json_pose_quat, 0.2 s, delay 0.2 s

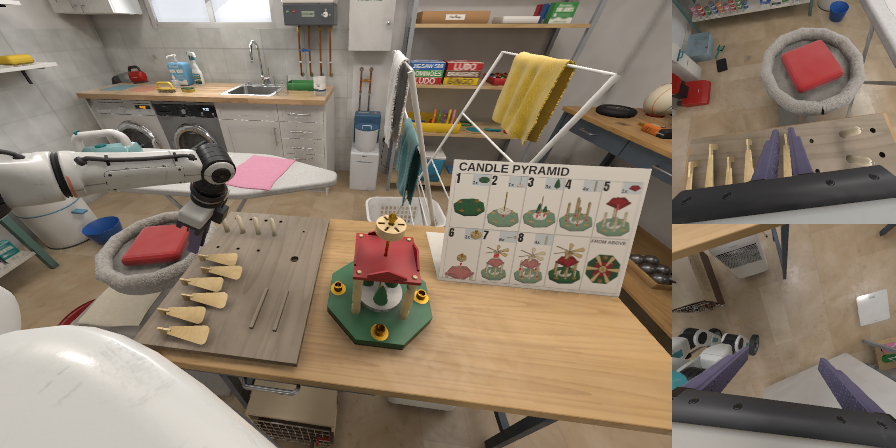R 222 -458 133, 0 0 -100, 1 -100 0, 128. L 346 584 77, -20 44 -88, 91 42 0, 16. Base. Head 31 39. Camera 143 45 511, 66 40 -63, 52 -85 0
{"right": {"position": [0.222, -0.458, 0.133], "rotation": [0.002, -1.000, -0.005, -0.001], "gripper": 0.128}, "left": {"position": [0.346, 0.584, 0.077], "rotation": [0.209, -0.523, -0.816, -0.133], "gripper": 0.016}, "base": [0.000, 0.000, 0.000], "head": [0.547, 0.680]}

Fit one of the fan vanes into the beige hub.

{"left": {"position": [0.346, 0.583, 0.073], "rotation": [0.207, -0.525, -0.815, -0.135]}, "head": [0.545, 0.680]}
